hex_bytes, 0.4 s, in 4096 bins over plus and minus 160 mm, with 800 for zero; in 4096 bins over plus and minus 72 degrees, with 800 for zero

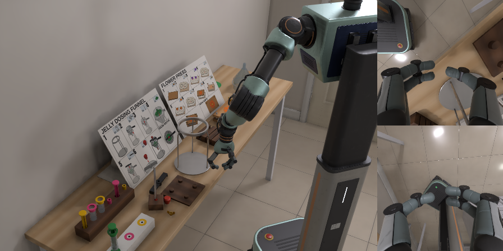R 900 1121 1830, -2 100 1, 85 2 -53, 19, tips 0 -18 129, 12 17 130, -12 18 131. L 150 1182 1420, -10 99 -10, -95 -12 -28, 18, tips 0 18 130, 12 -17 131, -12 -17 130. Base. Camera 1229, 0 56 83, 100 -1 0

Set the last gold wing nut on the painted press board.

7FB7FF7FD800800800DA4800800800800800800800800800B20C2A8FE7DE8798A8DA6800800800800800800800800800800800800
